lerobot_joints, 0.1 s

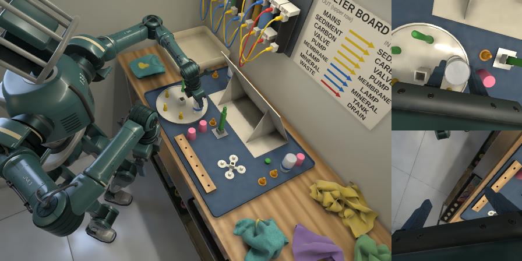R joints 105 30 -86 104 -74 98 -104, 408 -82 1095, 0 0 -100, 0 100 0, 110. L joints 88 66 -94 109 72 -84 -91, 465 351 943, 19 18 -96, 70 -71 0, 43. Torso joints 403. Base. Camera 640 -503 1877, -12 59 -80, 96 27 6
{"right_j1.pos": 105.4, "right_j2.pos": 29.7, "right_j3.pos": -85.5, "right_j4.pos": 104.2, "right_j5.pos": -73.9, "right_j6.pos": 98.2, "right_j7.pos": -103.8, "right_grip.pos": 100, "left_j1.pos": 87.7, "left_j2.pos": 65.8, "left_j3.pos": -93.6, "left_j4.pos": 109.1, "left_j5.pos": 71.9, "left_j6.pos": -84.5, "left_j7.pos": -90.7, "left_grip.pos": 39, "t1.pos": 403.5, "forward.pos": 0.0, "left.pos": 0.0, "turn_left.pos": 0.0}

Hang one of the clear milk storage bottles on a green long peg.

{"right_j1.pos": 105.4, "right_j2.pos": 29.7, "right_j3.pos": -85.5, "right_j4.pos": 104.2, "right_j5.pos": -73.9, "right_j6.pos": 98.2, "right_j7.pos": -103.8, "right_grip.pos": 100, "left_j1.pos": 87.6, "left_j2.pos": 65.8, "left_j3.pos": -93.7, "left_j4.pos": 109.1, "left_j5.pos": 71.8, "left_j6.pos": -84.4, "left_j7.pos": -90.7, "left_grip.pos": 53, "t1.pos": 403.5, "forward.pos": 0.0, "left.pos": 0.0, "turn_left.pos": 0.0}
